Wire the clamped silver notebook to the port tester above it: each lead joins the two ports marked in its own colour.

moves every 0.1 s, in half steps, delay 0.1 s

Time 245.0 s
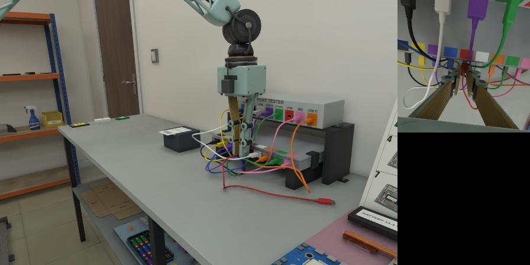C515 R531565449500600500559500420014e436414429

R508500506
R513500509
R516500513
R518500513
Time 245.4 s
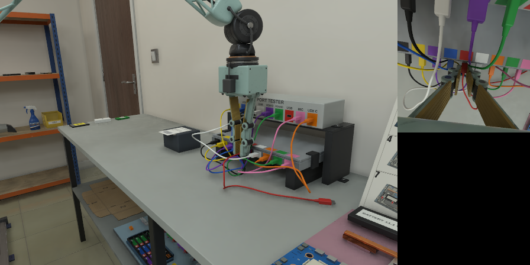C515 R533565450499600499560500420014e437416429

R515502510
hold
R505502503
R499502497
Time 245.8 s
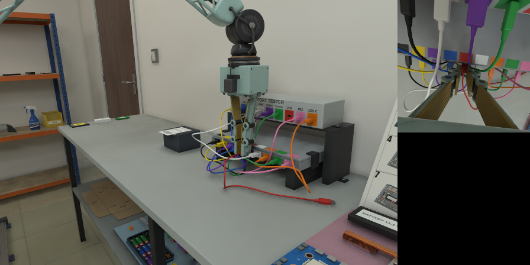C515 R533565451499600500559500420014e437416429

R497500496
R496500498
hold
hold
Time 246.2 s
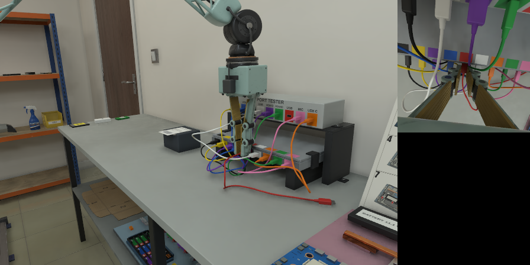C515 R533565450500600500559500420014e436415429

R496500498500500500510
R496500498499500502507
hold
hold
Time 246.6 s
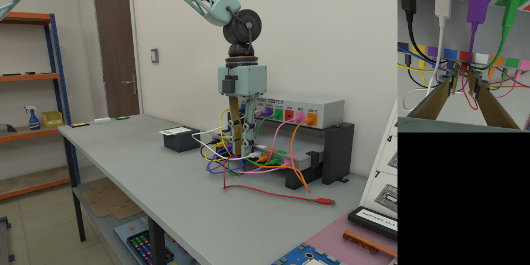C515 R532565450500600500559500420022e436415429

R500488500
R500462500
R498430499
R494404495
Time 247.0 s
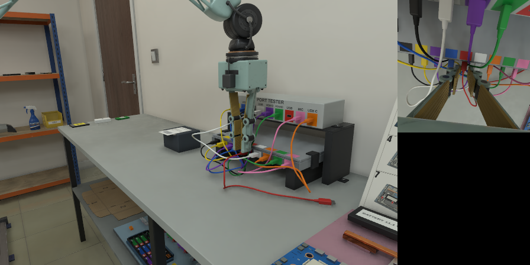C515 R532557450500600500559500420022e433411428

R495390488
R504384479
R526404462499508502520
R555446436501522503500
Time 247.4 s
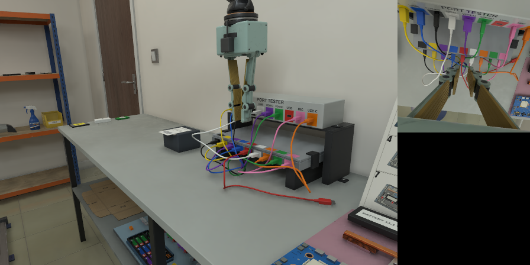C515 R535531444501600500556499417022e426403424

R579484419501532503500
R588502410499540502500
R589506410500544500500
R590508409499544497500
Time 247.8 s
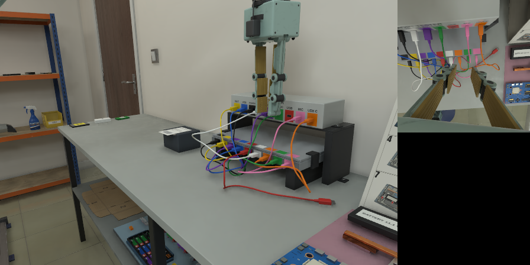C515 R551530427499600501532501405042e439415415

R589512410499546497500
R586520413498546499500
R573548425496546498500
R553588448497544496500
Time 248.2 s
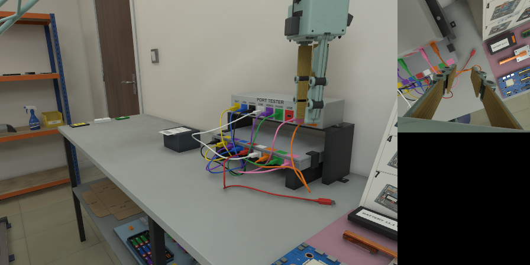C515 R570537408498600501494501400042e454433406

R530610470497540496500
R515608483497532496500
R508590493498524495500
R504566497498514495500
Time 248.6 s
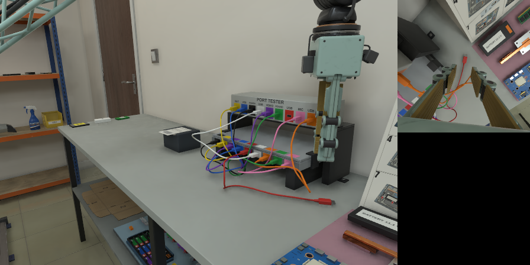C515 R573558405499600500472500404042e460443404

R501540498499506497500
R501516498
hold
hold
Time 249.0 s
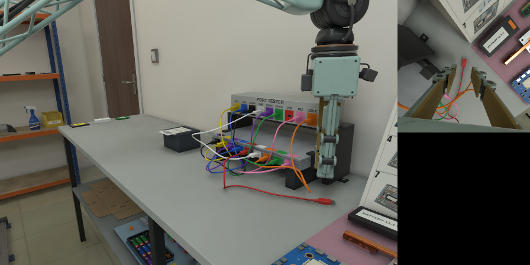C515 R574561404500600500471500404042e460444404

hold
R499532502500500500482
R499562502
R502582501500498500500
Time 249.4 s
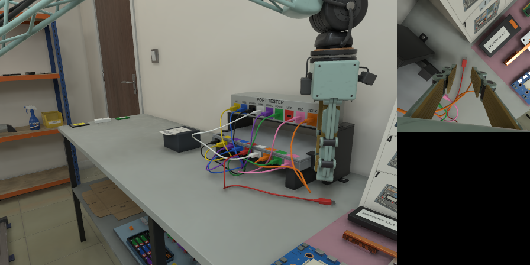C515 R574571405499600500471500404029e462446404

R500574500
R500556500
R500538500
R500516500
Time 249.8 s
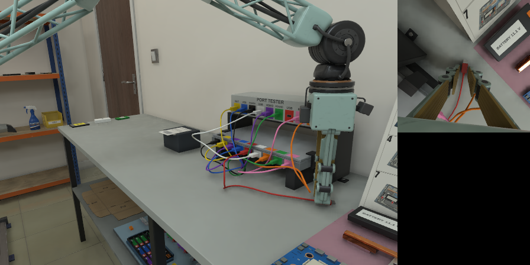C515 R574581405500600500472500404024e465452404

hold
hold
R500502500
hold
R500502500500500500476
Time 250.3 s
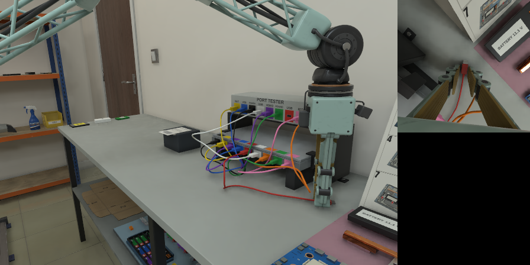C515 R574581405500600500472500404024e465452404

hold
hold
hold
hold
hold
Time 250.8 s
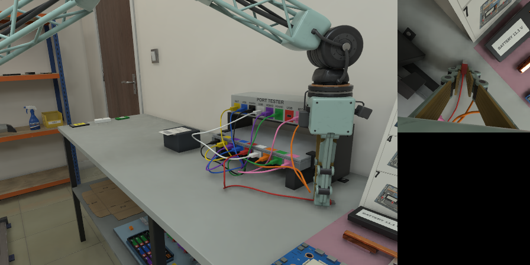C515 R574582405500600500472500404014e465452404

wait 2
R500488500
R502474496
R504464470
R502468443
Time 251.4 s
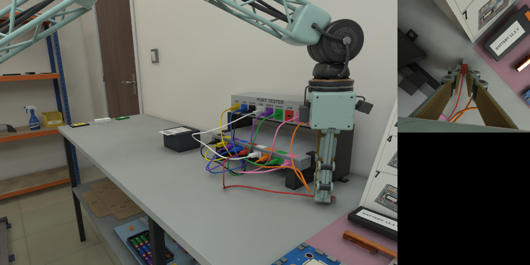C515 R574577402501600499472500404014e463450403

R483478427
R459484426
R433482442
R417472461
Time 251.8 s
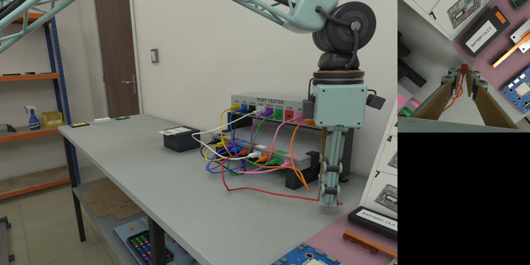C515 R566573387501600501472501404014e458440394

R415452487
R422430508
R437414531
R455412545
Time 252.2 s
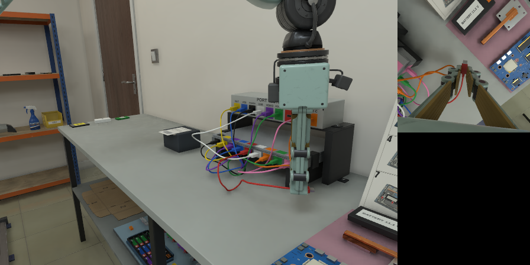C515 R548556389503600500472501404014e443419395

R477420533
R494426517
R504418518
R510406534
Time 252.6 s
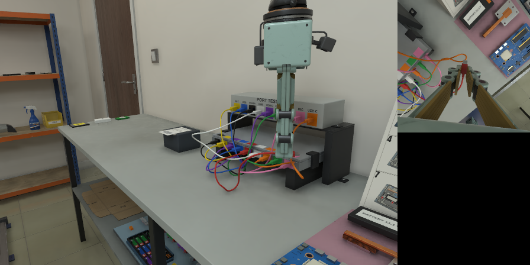C515 R546541393501600500472500404014e436412398

R514430570
R520470604499496502500
R524494622499474502500
R523498619500448500500
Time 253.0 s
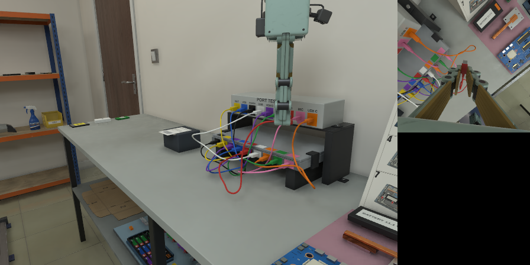C515 R550531413500600499480499402014e437413408

R522502609503430499500
R520502599503422499500
R519504597503420499500
R517510591503426499500
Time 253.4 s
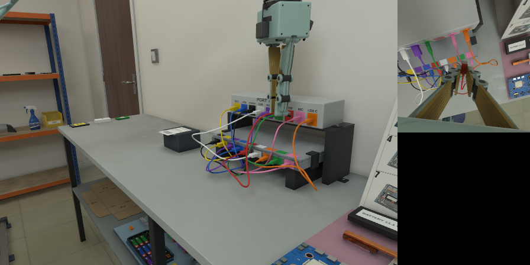C515 R554532435499600499536499407014e441418420

R514522565503448499500
R511534537503472499500
R515530519
R516516513503498499500
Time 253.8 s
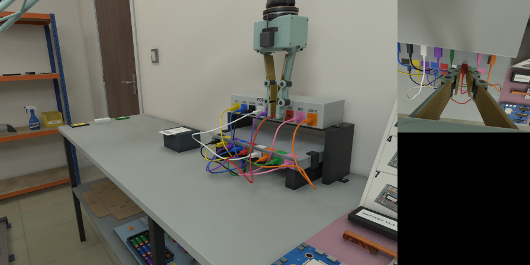C515 R558537446500600500559500420014e445424426

R512508508
hold
hold
R498498499501500498500
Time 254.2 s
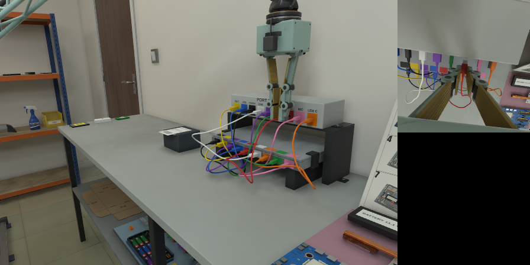C515 R559538447500600500560500420014e446426426

hold
R500500500
hold
R507500504
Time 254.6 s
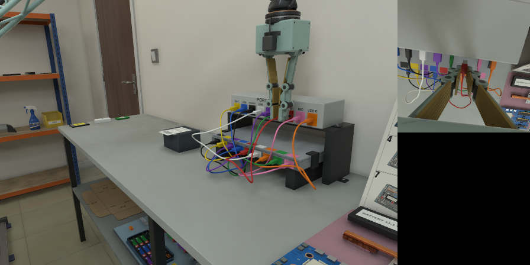C515 R559538447500600500560500420014e446425426

R513498506
R513500509
R510500507
R508502506
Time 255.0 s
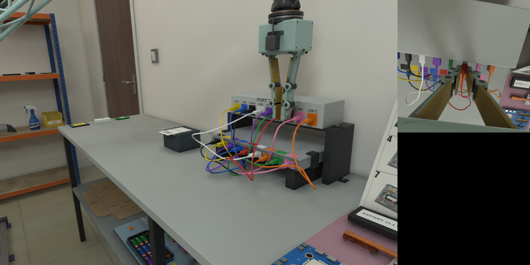C515 R561538448500600500560500420014e448428427

R508500506
R510500507
R510500507
R513500509
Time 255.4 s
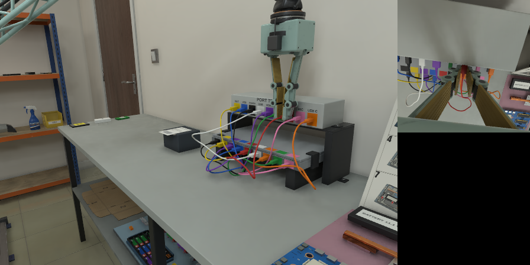C515 R562538449499600500560500420014e449430428

R515500510
R517500511
R518500513
R515500510
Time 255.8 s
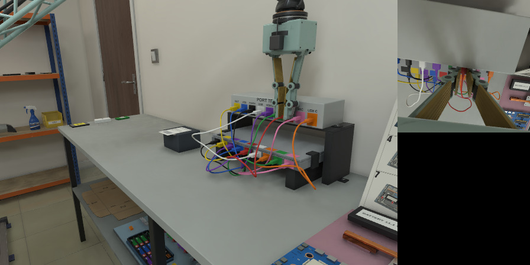C515 R563538450498600499559501420014e451433429

hold
R505500503
R498500499
R496500498
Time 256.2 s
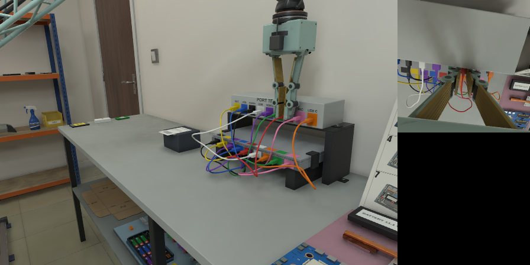C515 R563538450501600500560500420014e449430428

hold
hold
R498500499499500502510
R496500498500500500507
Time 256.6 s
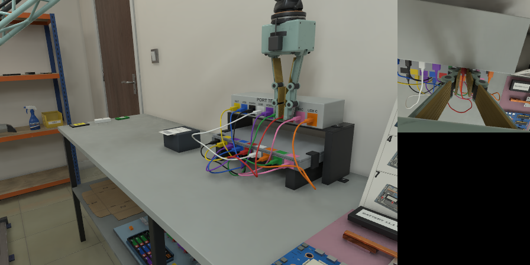C515 R563538450500600500559500420014e449430428

hold
hold
hold
hold
R498484499
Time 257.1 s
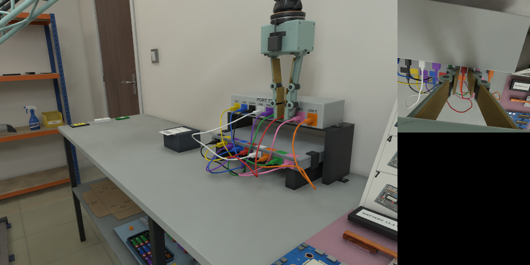C515 R563538450500600500559500420022e449430428

R494456495
R471430481500500500540
R440422463499500502540
R417422452500500500540
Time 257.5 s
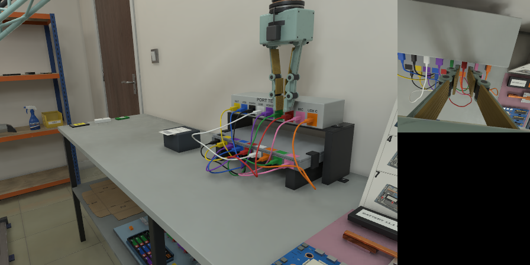C515 R558528447500600500559500420025e441420425

R406428451500500500540
R402434451499500502540
R402436451500500504540
R411442455499500506540
